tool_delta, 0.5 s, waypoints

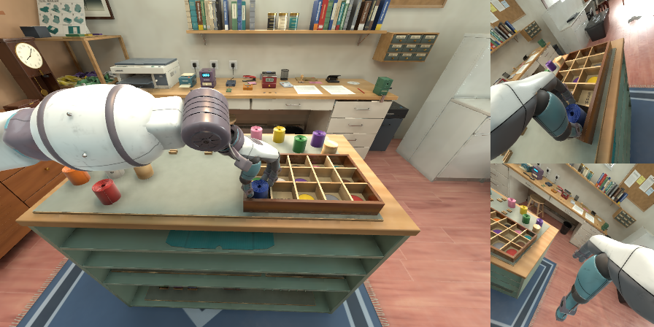R 579 94 209, 0 100 0, 7 0 100, 119, tips 21 -14 152, 30 130 154, 6 130 155. L 40 353 360, 2 100 2, -76 3 -64, 48, tips 21 -23 153, 30 -91 155, 6 -91 155. Base. Head 4 38. Camera 430, 0 61 79, 100 0 0

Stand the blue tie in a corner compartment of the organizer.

R500500500t500500500i500500500 L500500499500500501515t500510500i500492500m500491500 B500500500 E499500
